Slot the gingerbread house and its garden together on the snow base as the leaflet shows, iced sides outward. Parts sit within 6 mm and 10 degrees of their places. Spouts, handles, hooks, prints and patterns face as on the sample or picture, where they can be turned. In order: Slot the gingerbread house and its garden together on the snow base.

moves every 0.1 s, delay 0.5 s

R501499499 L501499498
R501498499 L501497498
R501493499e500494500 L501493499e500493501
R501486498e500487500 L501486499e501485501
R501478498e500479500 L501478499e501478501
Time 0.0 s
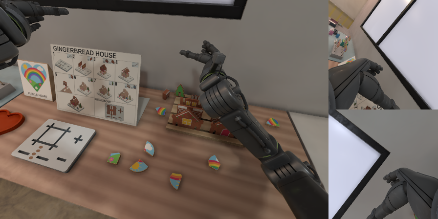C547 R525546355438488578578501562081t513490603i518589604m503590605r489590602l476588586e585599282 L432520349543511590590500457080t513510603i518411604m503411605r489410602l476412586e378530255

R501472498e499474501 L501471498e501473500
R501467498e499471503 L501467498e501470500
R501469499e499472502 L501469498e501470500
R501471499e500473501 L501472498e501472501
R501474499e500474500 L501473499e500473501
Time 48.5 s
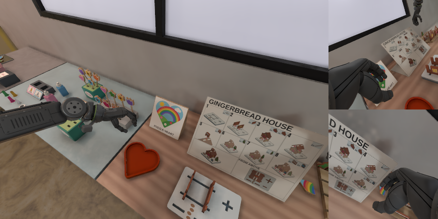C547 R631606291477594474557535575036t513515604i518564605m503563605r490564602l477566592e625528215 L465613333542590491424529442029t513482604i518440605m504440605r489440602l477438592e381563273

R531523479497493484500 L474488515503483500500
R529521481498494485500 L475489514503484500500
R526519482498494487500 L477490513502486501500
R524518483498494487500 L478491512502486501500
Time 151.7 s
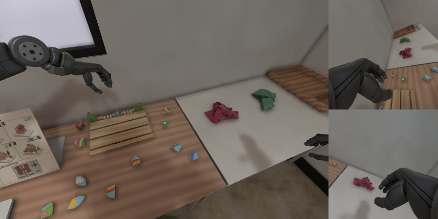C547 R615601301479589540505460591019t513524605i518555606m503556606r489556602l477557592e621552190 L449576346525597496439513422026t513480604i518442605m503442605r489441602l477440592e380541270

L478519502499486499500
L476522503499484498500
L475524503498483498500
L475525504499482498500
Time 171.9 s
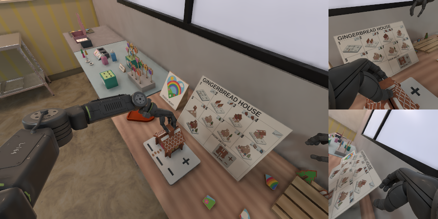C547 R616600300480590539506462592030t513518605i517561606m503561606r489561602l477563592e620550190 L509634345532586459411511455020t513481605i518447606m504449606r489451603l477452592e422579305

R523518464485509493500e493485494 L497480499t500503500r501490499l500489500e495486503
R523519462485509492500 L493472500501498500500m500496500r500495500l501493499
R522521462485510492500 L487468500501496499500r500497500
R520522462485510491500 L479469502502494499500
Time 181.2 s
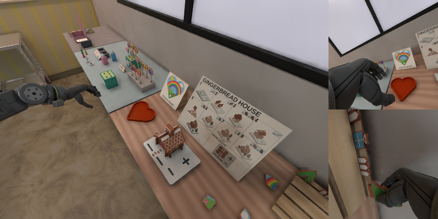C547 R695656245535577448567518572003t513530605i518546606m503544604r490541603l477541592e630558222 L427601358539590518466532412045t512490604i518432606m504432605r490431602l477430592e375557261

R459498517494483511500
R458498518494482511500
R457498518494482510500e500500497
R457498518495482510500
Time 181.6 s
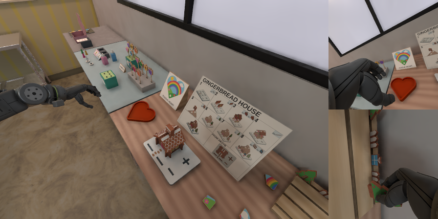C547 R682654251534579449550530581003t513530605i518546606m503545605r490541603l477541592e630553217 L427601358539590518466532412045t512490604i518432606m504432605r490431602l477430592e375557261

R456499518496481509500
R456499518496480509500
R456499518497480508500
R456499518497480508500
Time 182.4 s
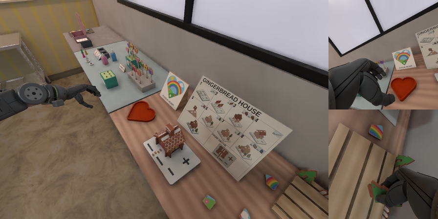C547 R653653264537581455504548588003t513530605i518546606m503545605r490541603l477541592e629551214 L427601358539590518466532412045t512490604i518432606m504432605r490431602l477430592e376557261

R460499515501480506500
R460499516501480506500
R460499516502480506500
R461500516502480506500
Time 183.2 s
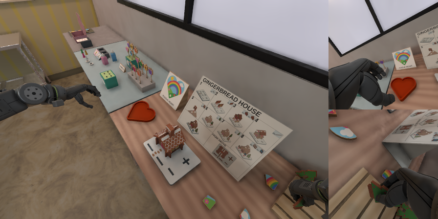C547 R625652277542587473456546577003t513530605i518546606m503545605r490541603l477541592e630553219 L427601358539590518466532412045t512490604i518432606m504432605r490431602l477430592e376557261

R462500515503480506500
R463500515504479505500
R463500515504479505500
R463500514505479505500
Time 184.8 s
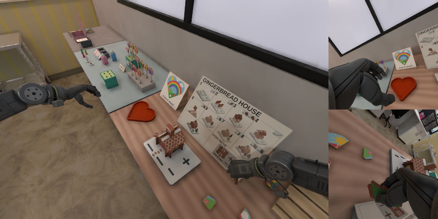C547 R574653300522594524402521506003t513530605i518546606m503545605r490541603l477541592e628568241 L427601358539590518466532412045t512490604i518432606m504432605r490431602l477430592e376557261

R466502514508481504500
R467502514508481504500
R467502514508481504500
R468502514509481505500
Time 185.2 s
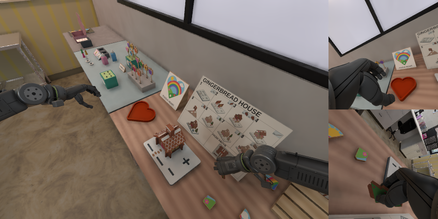C547 R561654306511593536403518484003t513530605i518546606m503545605r489541602l477541592e625573249 L427601358539590518466532412045t512490604i518432606m504432605r490431602l477430592e376557261

R468503514509482505500
R468504514509482506500
R468504514508482506500e480514521
R471506512507483506500e480514519
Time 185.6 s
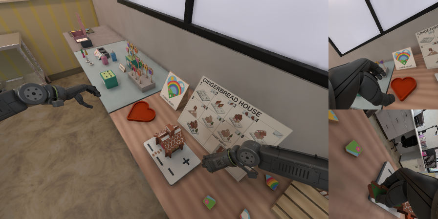C547 R549655312498589545408516463003t513530605i518546606m503545605r489541602l477541592e621577258 L427601358539590518466532412045t512490604i518432606m504432605r490431602l477430592e376557261

R475507510506485505500
R482509507505489504500
R488510505504493503500
R494509502502496502500
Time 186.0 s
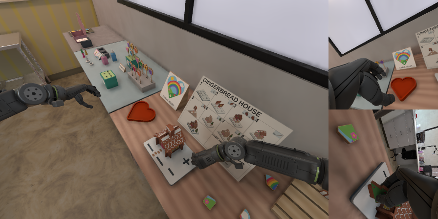C547 R538656317481584552418515446003t513530605i518546606m503545605r489541602l477541592e615582264 L427601357539590518466532412045t512490604i518432606m504432605r490431602l477430592e376557261

R498507500
R500504499
hold
hold
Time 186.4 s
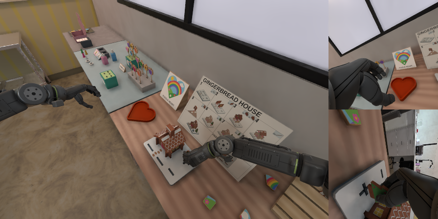C547 R529658321468579553427515433003t513530605i518546606m503545605r489541602l477541592e609587270 L427601357539590518466532412045t512490604i518432606m504432605r490431602l477430592e376556261

hold
hold
hold
R502499499
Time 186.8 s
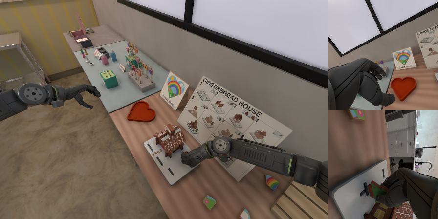C547 R528661322466578553428515432003t513530605i518546606m503545605r489541602l477541592e607590271 L427601357539590518466532412045t512490604i518432606m504432605r490431602l477430592e376557261

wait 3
R501500499
R501502498500501500500
R501504498499501500500r500498499
R501505498
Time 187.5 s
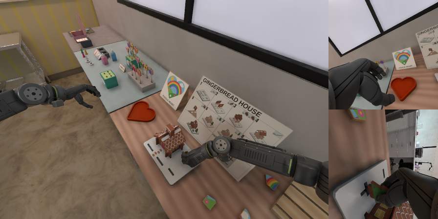C547 R528661322466578553428515432003t513530605i518546606m503545605r489541602l477541592e607590271 L427601357539590518466532412045t512490604i518432606m504432605r490431602l477430592e376557261

R501505498
R501506499
R501506499
R501505499
R501504499
R501504499
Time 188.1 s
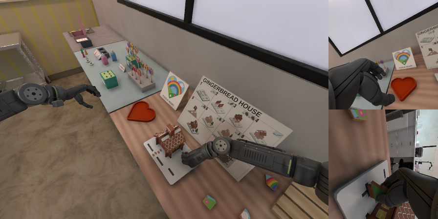C547 R528662321466578552428514432003t513530605i518546606m503545605r489541602l477541592e606590270 L427601357539590518466532412045t512490604i518432606m504432605r490431602l477430592e376557261

R501505499
hold
hold
R501499499
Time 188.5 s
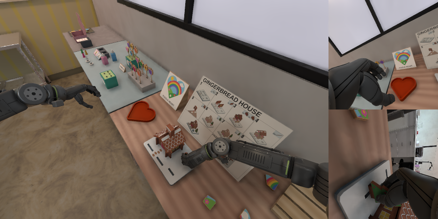C547 R528664321466578552428514432003t512530605i518546606m503545605r489541602l477541592e606591270 L427601357539590518466532412045t512490604i518432606m504432605r490431602l477430592e376557261

R500499499
hold
hold
hold
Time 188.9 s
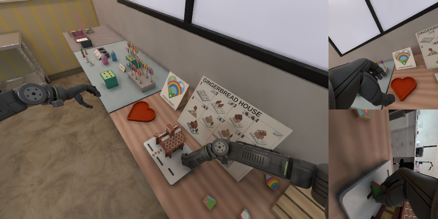C547 R528666321466578552428514432003t512530605i518546606m503545605r489541602l477541592e605592270 L427601357539590518466532412045t512490604i518432606m504432605r490431602l477430592e376557261

hold
Rt500510497i499493497r501498499
Rt500503499i500498499m500499500r500499500
R501499499t500499500i500501500m500501500r500501500l500501500
Rt500499500i500501500m500502500r500502500l500502500
Rt500498500i500502500m500503500r500503500l500503500
R500499499t500498500i500502500m500503500r500503500l500503500
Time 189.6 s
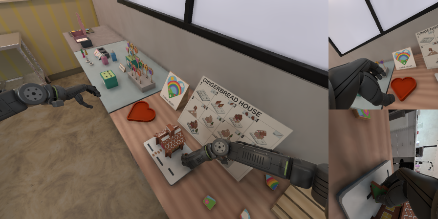C547 R528665321466578552428514432003t512530605i518546606m503545605r489541602l477541592e605592270 L427601357539590518466532412045t512490604i518432606m504432605r490431602l477430592e376557261

Rt500495500i500508500m500507500r500507500l500506500
R500498499t500490499i500512499m500512500r500516500l500518500
R501497499t500493499
R501495499t500496500r501509500l500510500
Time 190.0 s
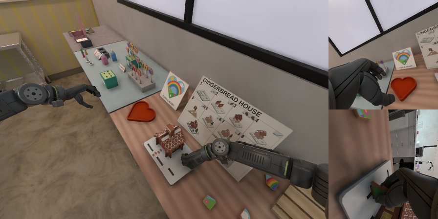C547 R528665321466578552428514432007t512528605i518548606m503546605r489543602l477542592e605592270 L427601357539590518466532412045t512490604i518432606m504432605r490431602l477430592e376557261

R501491499l500504500
R501485499m500501500
R501477499
R501470499i500499500
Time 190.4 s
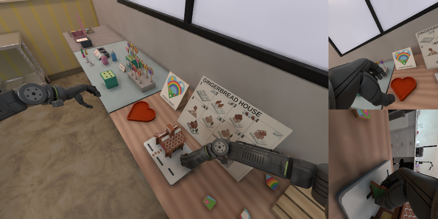C547 R528665321466578552428514432019t512522605i518555606m503554605r489551602l477551592e605592270 L427601357539590518466532412045t512490604i518432606m504432605r490431602l477430592e376557261

R500465499
R500462499
R500464499
R500469499e507484502
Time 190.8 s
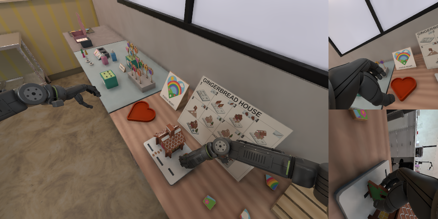C547 R528663321466578552428514432029t512518605i518561605m503560605r489560603l477562592e606591270 L427601357539590518466532412045t512490604i518432606m504432605r490431602l477430592e376557261

R500477499
R500484499
hold
hold
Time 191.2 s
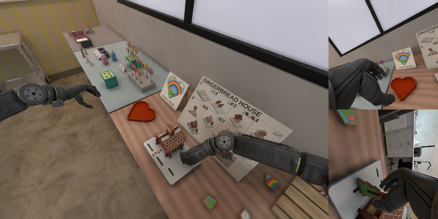C547 R528652321466578552428514432029t512518605i518560605m503560605r490560603l477562592e610586270 L427601357539590518466532412045t512490604i518432606m504432605r490431602l477430592e376557261

hold
R501499499
hold
B499500501
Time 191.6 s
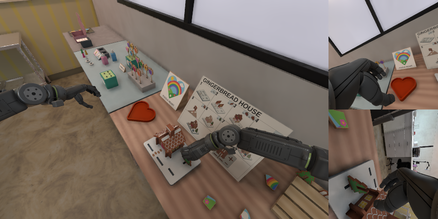C547 R528643321466578552428514432029t512518605i518560605m503560605r490560603l477562592e612581270 L427601357539590518466532412045t512490604i518432606m504432605r490431602l477430592e376557261

B494496507
B484490517
B471482530
B461475541
B453469550
B449466555
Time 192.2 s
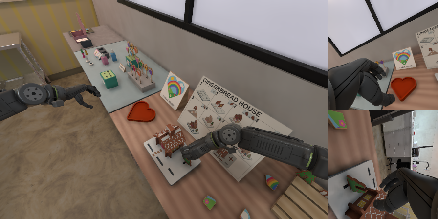C547 R528642321466578552428514432029t512518605i518560605m503560605r490560603l477562592e612581270 L427601357539590518466532412045t512490604i518432606m504432605r490431602l477430592e376556261

B447465557
B449465556
B453468552
B460474544
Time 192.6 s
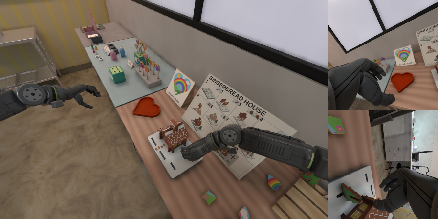C547 R529642320466578552428514432029t512518605i518560605m503560605r490560603l477562592e613580267 L428602356540590518466532412045t512490604i518432606m504432605r490431602l477430592e376556257

B469481533
B480488521
hold
hold
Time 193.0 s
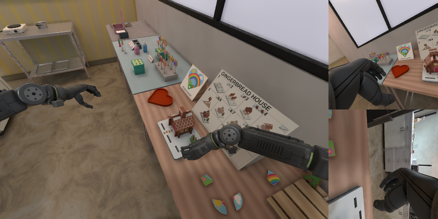C547 R528642322466578552428514432029t512518605i518560605m503560605r490560603l477562592e612581271 L427601358540590518466533412045t512490604i518432606m504432605r490431602l477430592e376557262

hold
hold
hold
hold
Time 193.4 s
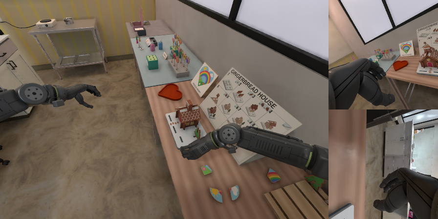C547 R528642323466578553428514432029t512518605i518560605m503560605r490560603l477562592e611581273 L427601358539590518466533412045t512490604i518432606m504432605r490431602l477430592e375557263

hold
hold
hold
hold
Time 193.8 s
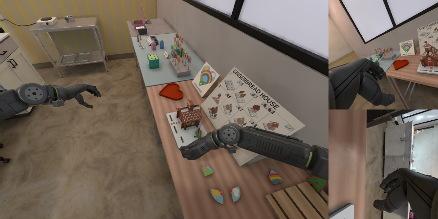C547 R528642321466578552428514432029t512518605i518560605m503560605r490560603l477562592e612581269 L427602357540590518466532411045t512490604i518432606m504432605r490431602l477430592e376556260

hold
hold
R501498498t500497499i500504500m500503500r500504500l500504500
R502497498500502500500m500504500
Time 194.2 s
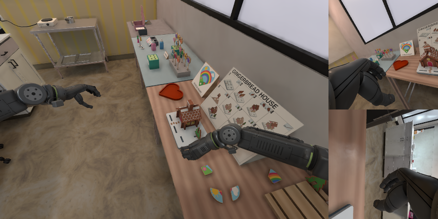C547 R528642322466578552428514432029t512518605i518560605m503560605r490560603l477562592e612581271 L427601358539590518466533412045t512490604i518432606m504432605r490431602l477430592e376557261

R505496496501505500500t500497500
R508495494501508500500
R513495490501512500500
R516496488501516500500
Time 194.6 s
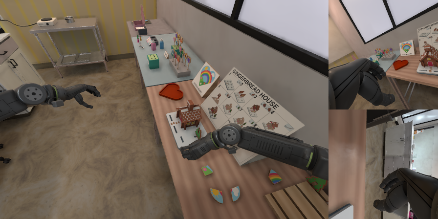C547 R528642321466578552428514432029t512518605i518560605m503560605r490560603l477562592e612581270 L427601357539590518466532412045t512490604i518432606m504432605r490431602l477430592e376556260

R518498487502518500500
R519500488502518501500
R519501490502517501500
R519501492502517501500
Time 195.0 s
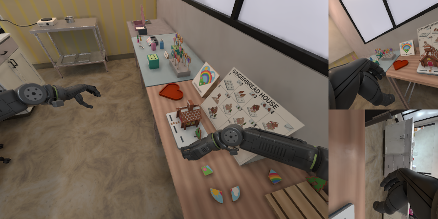C547 R530641320469578554425515436036t512515604i518564605m503564605r489564603l477566592e614580268 L427601357540590518466532412045t512490604i518432606m504432605r490431602l477430592e376557261

R520500495502517500500
R521501497501518500500
R524502501501519499500
R526502504501520499500
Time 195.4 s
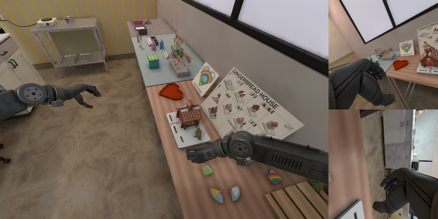C547 R535640317480577561414516452037t512515604i518564605m503564605r489564603l477566592e619577262 L427601357540590518466532412045t512490604i518432606m504432605r490431602l477430592e376557261

R527502505502520499500
R528502505502521500500
R528503504501521500500
R529503504501521499500
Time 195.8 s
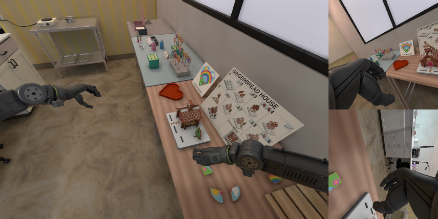C547 R543640316493576565406516471037t512515604i518564605m503564605r489564603l477566592e622577254 L427601358539590518466532412045t512490604i518432606m504432605r490431602l477430592e376557261

R530503505500521499500
R532503505500521499500
R532503505500521499500
R532503504500521499500
